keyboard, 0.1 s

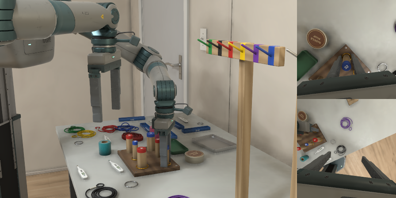R -120 257 1007, 0 100 0, -27 0 -96, 128. L 50 510 1257, 0 100 0, -27 0 -96, 39. Base. Camera 1317, 0 22 98, 100 2 0

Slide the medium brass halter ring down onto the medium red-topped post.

L> r10 x6
